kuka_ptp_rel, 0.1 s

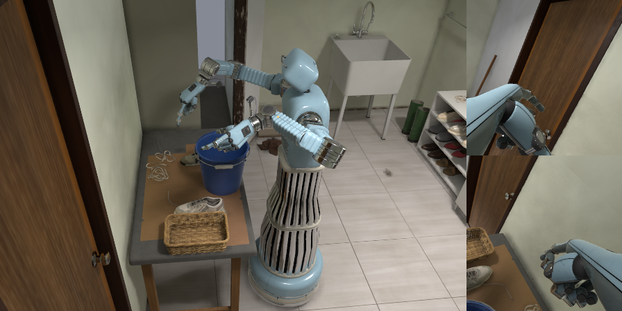R joints 83 55 -45 100 76 -86 36, 549 -69 482, -18 -9 -98, 89 41 -21, 0, tips 34 119 86, 32 167 127, 6 62 69, -9 58 62, -21 58 57. L joints 12 109 18 142 48 -81 154, 469 316 604, 80 -41 -44, -48 -88 -6, 73, tips 16 -23 127, 16 -155 127, 7 -68 82, -9 -63 72, -21 -60 64. Torso joints 493. Camera 526 1556 1477, -9 -79 -61, -99 10 1

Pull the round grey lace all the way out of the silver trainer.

R: PTP_REL {A1 -0.15, A2 -0.06, A3 -0.04, A4 -0.02, A5 0.20, A6 -0.12, A7 -0.03}
L: PTP_REL {A1 -0.03, A2 0.12, A3 -0.07, A4 -0.04, A5 -0.01, A6 0.11, A7 0.09}
L: GRIP(72.8)
